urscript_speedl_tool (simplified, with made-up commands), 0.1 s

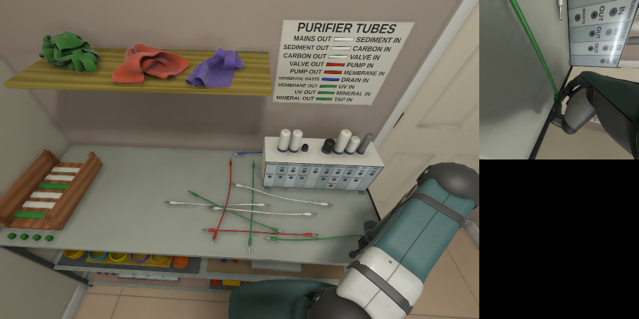R 572 877 355, 67 73 -8, 11 1 99, 1, tips 18 35 106, 18 59 108, 6 44 67. Base. Head 2 48. Camera 1709, 0 74 67, 100 0 0

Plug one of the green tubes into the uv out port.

speedl(in_tool([-0.044, 0.179, -0.072, -0.14, -0.34, -0.92]), a=5)
rq_move(255)
set_thumb([-0.008, -0.026, 0.016])
set_index([-0.008, 0.024, 0.020])
set_middle([0.000, 0.000, -0.019])
set_base([0.000, 0.000, 0.00])
set_head([0.00, 0.00])
